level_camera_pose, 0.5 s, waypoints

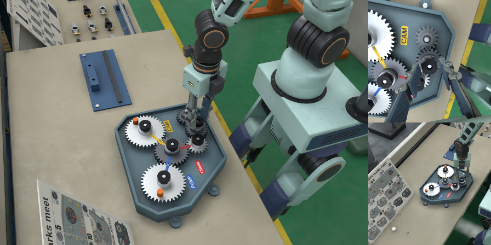R 90 727 653, 0 100 0, 71 -1 70, 40. Base. Camera 828, 5 75 65, 100 -7 0
R522682413500600500571499570040 B500500500

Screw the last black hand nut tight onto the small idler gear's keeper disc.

R522682413500600500571500570018
